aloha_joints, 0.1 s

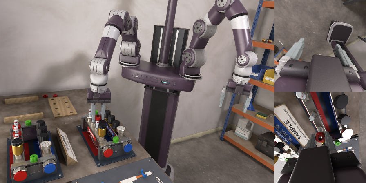R joints -7 35 34 67 0 44 151, 523 -129 153, 0 0 -100, -59 81 0, 29. L joints 52 10 17 124 0 28 -52, 242 417 226, 0 0 -100, 0 -100 0, 94. Torso joints 767. Base. Camera 1235 276 600, -88 -30 -36, -35 93 10
[0.902, 0.175, 0.299, 2.171, 0.005, 0.497, -0.906, 1.00, -0.128, 0.606, 0.593, 1.168, -0.002, 0.774, 2.641, 0.31, 0.767, 0.000, 0.000, 0.000]

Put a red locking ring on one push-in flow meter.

[0.902, 0.175, 0.299, 2.171, 0.005, 0.497, -0.906, 1.00, -0.128, 0.623, 0.601, 1.164, -0.002, 0.753, 2.641, 0.26, 0.767, 0.000, 0.000, 0.000]
